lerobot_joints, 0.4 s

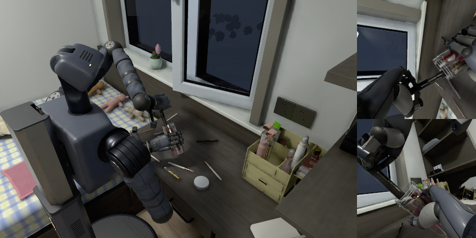R joints 12 11 -68 113 92 101 -64, 445 -73 131, 95 -11 -28, 10 -74 66, 36, tips 15 21 125, 20 81 127, 5 63 125, -13 77 121, -28 83 109. L joints 118 7 -107 124 62 -103 78, 447 39 236, 35 61 -72, -91 41 -10, 4, tips 18 -33 106, 18 -59 108, 7 -45 63, -10 -43 56, -22 -42 51. Torso joints 605. Base. Camera -226 -704 880, 60 55 -57, 68 -74 0
{"right_j1.pos": 11.9, "right_j2.pos": 10.9, "right_j3.pos": -67.6, "right_j4.pos": 112.8, "right_j5.pos": 91.5, "right_j6.pos": 101.2, "right_j7.pos": -64.2, "right_grip.pos": 37, "right_thumb_x.pos": 14.9, "right_thumb_y.pos": 21.4, "right_thumb_z.pos": 125.3, "right_index_x.pos": 20.1, "right_index_y.pos": 80.8, "right_index_z.pos": 127.3, "right_middle_x.pos": 4.7, "right_middle_y.pos": 63.4, "right_middle_z.pos": 125.4, "right_ring_x.pos": -12.6, "right_ring_y.pos": 76.9, "right_ring_z.pos": 121.3, "right_little_x.pos": -27.6, "right_little_y.pos": 82.8, "right_little_z.pos": 109.1, "left_j1.pos": 118.2, "left_j2.pos": 6.8, "left_j3.pos": -107.1, "left_j4.pos": 124.4, "left_j5.pos": 61.8, "left_j6.pos": -103.0, "left_j7.pos": 77.6, "left_grip.pos": 5, "left_thumb_x.pos": 17.9, "left_thumb_y.pos": -32.7, "left_thumb_z.pos": 106.2, "left_index_x.pos": 18.3, "left_index_y.pos": -59.3, "left_index_z.pos": 107.9, "left_middle_x.pos": 6.7, "left_middle_y.pos": -45.0, "left_middle_z.pos": 63.1, "left_ring_x.pos": -10.0, "left_ring_y.pos": -42.6, "left_ring_z.pos": 55.7, "left_little_x.pos": -22.1, "left_little_y.pos": -42.1, "left_little_z.pos": 50.8, "t1.pos": 604.6, "forward.pos": 0.0, "left.pos": 0.0, "turn_left.pos": 0.0}

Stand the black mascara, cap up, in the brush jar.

{"right_j1.pos": 11.8, "right_j2.pos": 10.9, "right_j3.pos": -67.6, "right_j4.pos": 112.8, "right_j5.pos": 91.5, "right_j6.pos": 101.2, "right_j7.pos": -64.3, "right_grip.pos": 22, "right_thumb_x.pos": 14.8, "right_thumb_y.pos": 53.4, "right_thumb_z.pos": 117.3, "right_index_x.pos": 20.2, "right_index_y.pos": 70.6, "right_index_z.pos": 127.3, "right_middle_x.pos": 4.5, "right_middle_y.pos": 52.9, "right_middle_z.pos": 121.4, "right_ring_x.pos": -11.9, "right_ring_y.pos": 72.3, "right_ring_z.pos": 120.2, "right_little_x.pos": -26.9, "right_little_y.pos": 75.5, "right_little_z.pos": 110.1, "left_j1.pos": 114.7, "left_j2.pos": 0.7, "left_j3.pos": -109.0, "left_j4.pos": 121.9, "left_j5.pos": 60.4, "left_j6.pos": -104.3, "left_j7.pos": 82.0, "left_grip.pos": 0, "left_thumb_x.pos": 18.4, "left_thumb_y.pos": -40.3, "left_thumb_z.pos": 102.5, "left_index_x.pos": 20.3, "left_index_y.pos": -49.4, "left_index_z.pos": 103.0, "left_middle_x.pos": 6.8, "left_middle_y.pos": -45.0, "left_middle_z.pos": 63.1, "left_ring_x.pos": -10.5, "left_ring_y.pos": -42.1, "left_ring_z.pos": 56.2, "left_little_x.pos": -21.5, "left_little_y.pos": -41.7, "left_little_z.pos": 50.8, "t1.pos": 604.8, "forward.pos": 0.0, "left.pos": 0.0, "turn_left.pos": 0.0}
